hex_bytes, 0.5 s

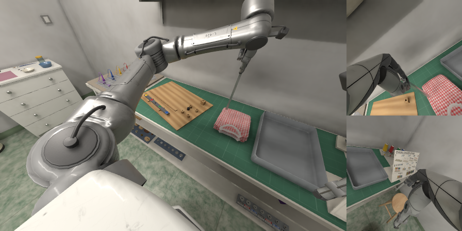R 310 226 47, 0 100 0, 99 0 -10, 104, tips 9 -10 133, 25 112 135, 7 113 135, -11 113 131. L 317 220 528, 2 100 3, -57 4 -82, 4, tips 16 -37 134, 18 -64 135, 7 -49 68, -11 -46 60. Base. Camera 547, 0 70 71, 100 0 0

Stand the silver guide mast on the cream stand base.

7FD803800800800800000800800800800800800800800800800800800AAD8FE7AD80E7F56D4FFF800800800800800800800800800800800800800800800
